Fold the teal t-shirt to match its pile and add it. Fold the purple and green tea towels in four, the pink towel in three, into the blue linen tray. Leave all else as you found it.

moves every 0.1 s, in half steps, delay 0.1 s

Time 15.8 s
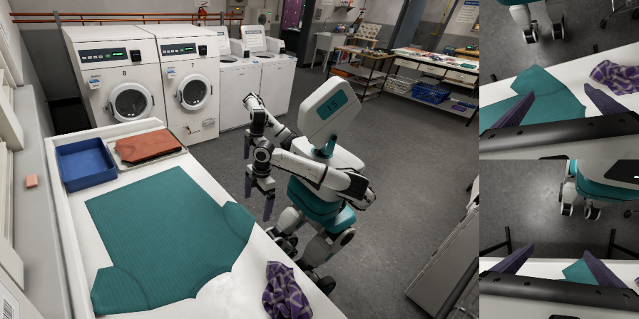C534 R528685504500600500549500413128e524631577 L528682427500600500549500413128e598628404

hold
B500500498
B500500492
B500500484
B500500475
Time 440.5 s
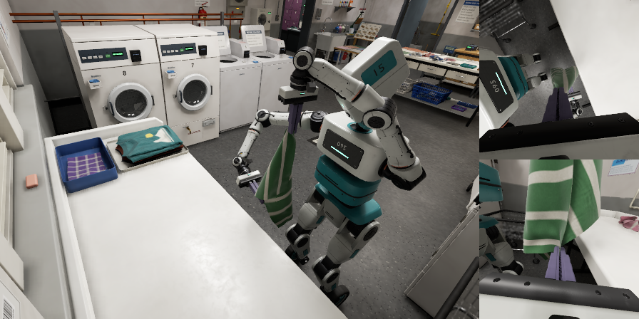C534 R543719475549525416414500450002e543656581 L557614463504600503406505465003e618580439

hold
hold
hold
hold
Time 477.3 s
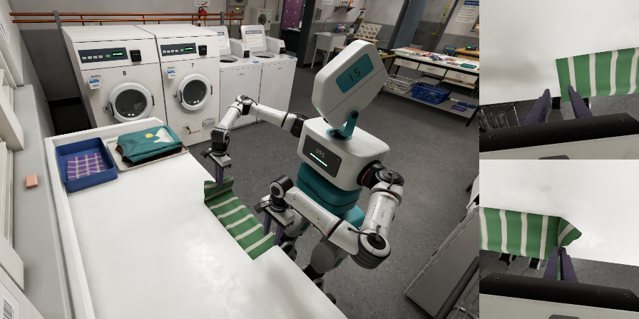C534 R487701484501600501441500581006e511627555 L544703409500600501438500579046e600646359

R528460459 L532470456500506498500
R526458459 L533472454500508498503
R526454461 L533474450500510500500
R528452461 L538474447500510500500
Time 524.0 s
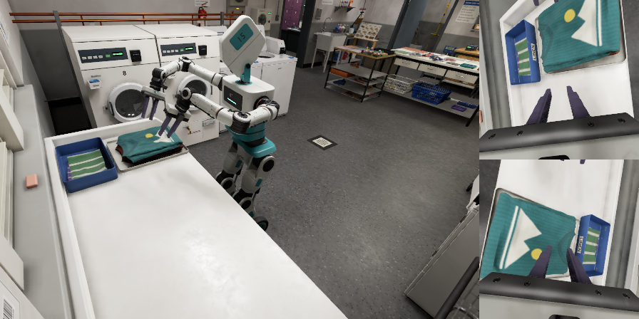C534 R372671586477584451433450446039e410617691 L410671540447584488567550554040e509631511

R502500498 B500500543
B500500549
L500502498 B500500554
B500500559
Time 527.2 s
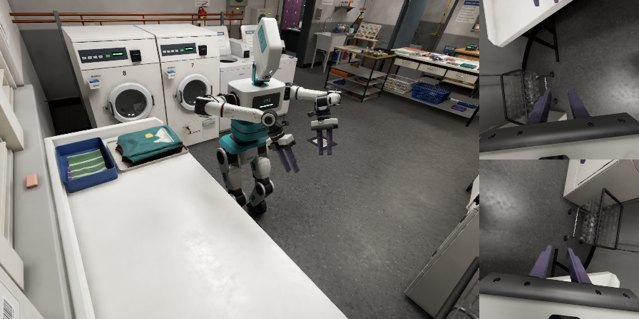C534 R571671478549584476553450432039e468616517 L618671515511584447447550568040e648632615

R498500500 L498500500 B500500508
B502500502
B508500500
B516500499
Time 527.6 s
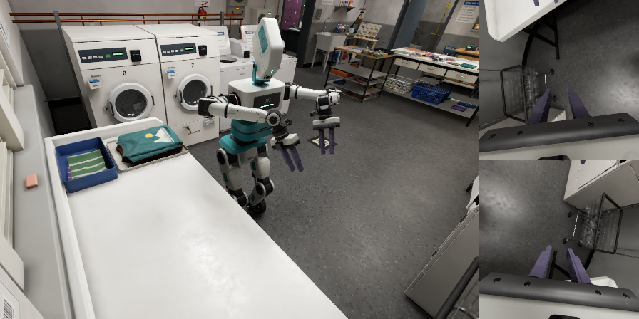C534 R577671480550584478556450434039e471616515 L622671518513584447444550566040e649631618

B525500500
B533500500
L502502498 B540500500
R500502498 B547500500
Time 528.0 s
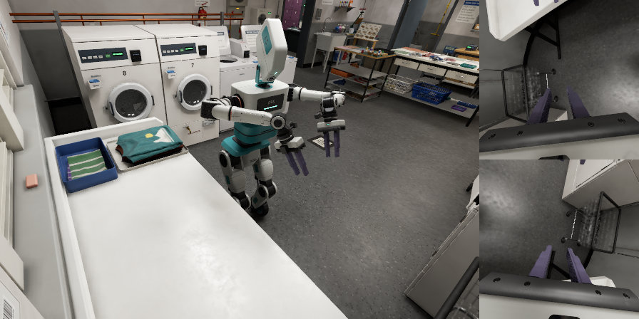C534 R582671472550584478555450434039e477616507 L628671510513584447444550566040e654631610

B553500500
B558500500
B562500500
B566500500
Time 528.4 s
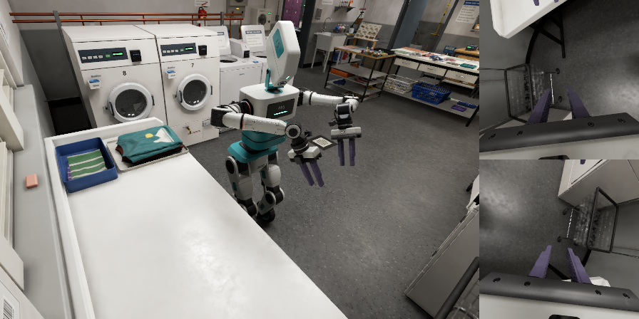C534 R593671456550584478556450434039e490616489 L639671495513584447444550566040e668631592

B568500500
B570500500
B570500500
B569500500
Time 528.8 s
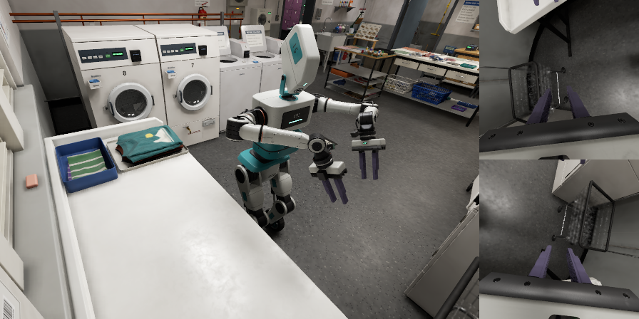C534 R611671432550584478556450434039e507616465 L657671471513584447444550566040e685631568

B567500500
B565500500
B561500500
B556500500
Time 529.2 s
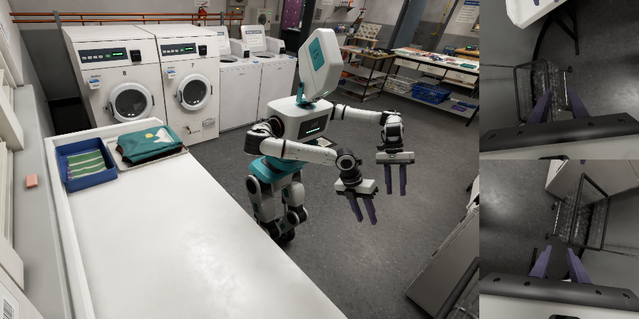C534 R628671408550584478556450434039e525616441 L674671447513584447444550566040e703631544

B551500500
B545500500
B537500500
B529500500
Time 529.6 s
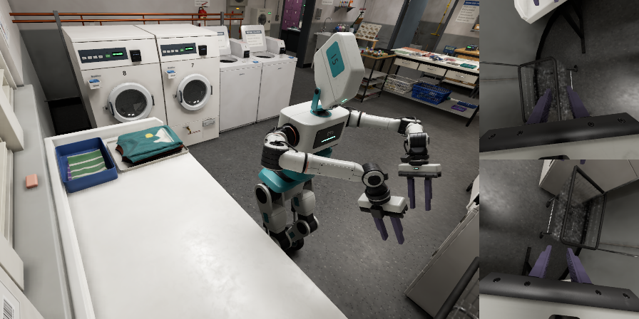C534 R644671387550584478556450434039e538616422 L690671425513584447444550566040e716631525

B522500500
B514500500
hold
B501500497
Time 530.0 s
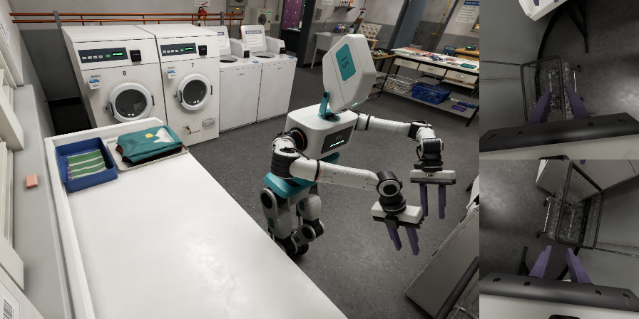C534 R650672378549584478556450434039e544616414 L696672417513584447444550566040e722631517

B501500493
B503500487
B505500481
B507500476
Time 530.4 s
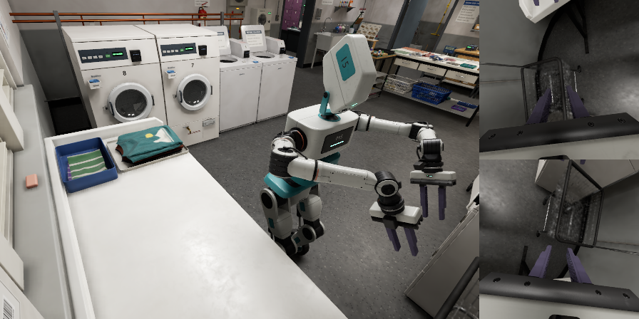C534 R647671377549584477554450433039e542616415 L694671415512584447446550567040e722631514

R498500500 L498500498 B508500471
L498500498 B509500466
B510500461
B511500456
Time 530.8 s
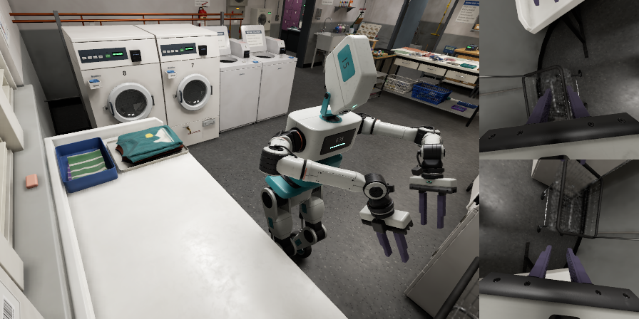C534 R635671371547584473548450428039e534616417 L685671404507584446452550572040e722631501

B511499452
R498500500 B512499448
L498500500 B514499443
B515499439
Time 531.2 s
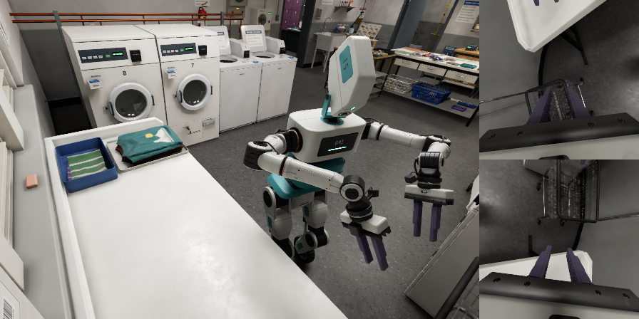C534 R614671363543584466537450422039e521616424 L668671389499584446463550578040e719631479

B516499435
B517499432
R498500500 B517499429
B518499426
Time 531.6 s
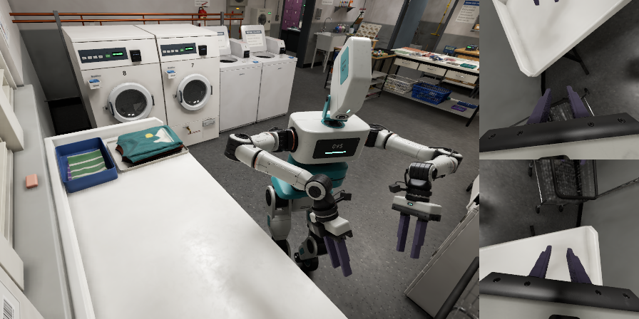C534 R584671358535584459521450416039e504616436 L642671373489584447479550584040e710631451

L498500500 B519499423
B519499421
B520498419
B520498417
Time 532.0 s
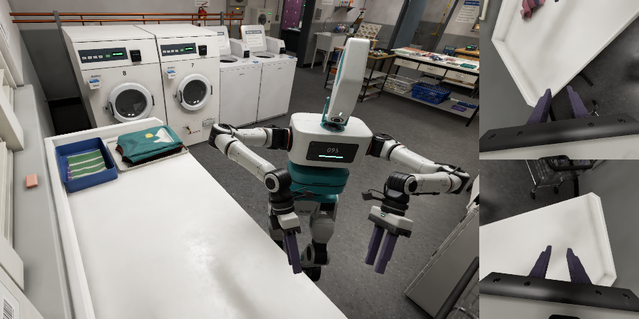C534 R549671359525584452501450414039e489617453 L609671360477584451498550587040e692631421

L498498500500502500500 B520498416
B521499415
L500498502 B521499415
B521499414
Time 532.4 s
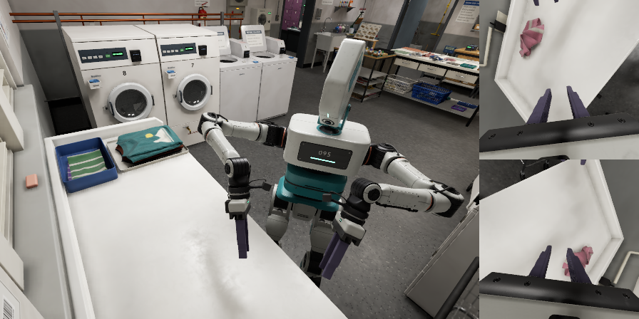C534 R511671370512584447479450416039e477617476 L569671356465584459521550584040e665631393

B521498414
B521498414
B520498416
B520498417
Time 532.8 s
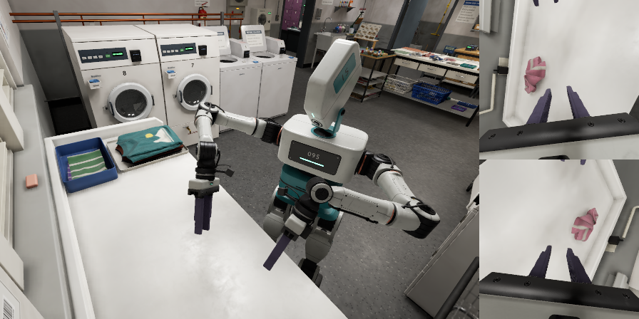C534 R476671391498584446458450424039e471617502 L528671362456584469542550576040e631631373

B520499418
L500500500 B520499419
B519499422
B518499425
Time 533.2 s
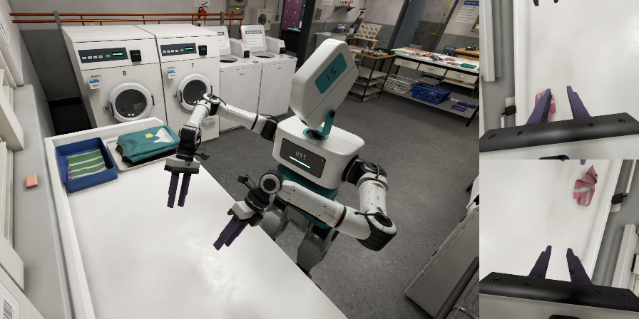C534 R449671418484584448441450437039e472617527 L493671377449584481560550563040e595631363

B518499427
B517499430
B517499433
B516499437
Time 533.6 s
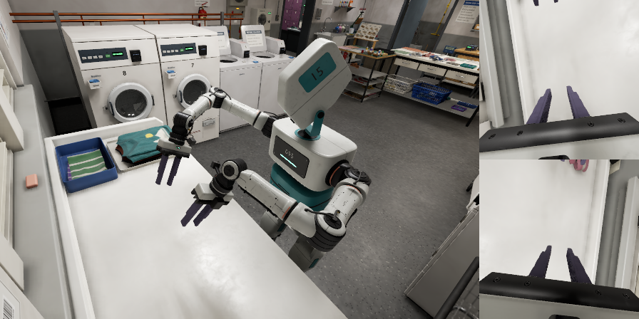C534 R434671444474584452430450450039e478617549 L468671395447584492571550550040e562631361

B514499440
L500500498 B513499445
B512499449
R500500498 B512499454
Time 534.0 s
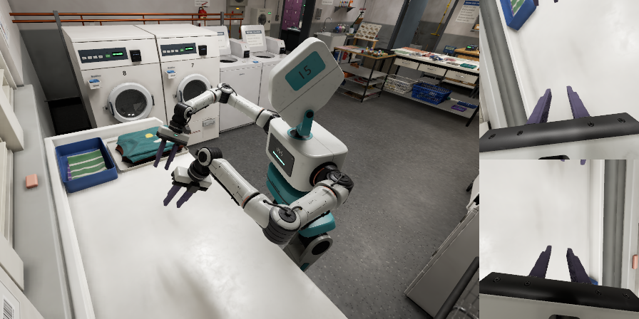C534 R423671472466584458421450464039e487617566 L448671417446584502579550535040e534631366

B510500458
B509500463
L502498498 B508500468
B507500473
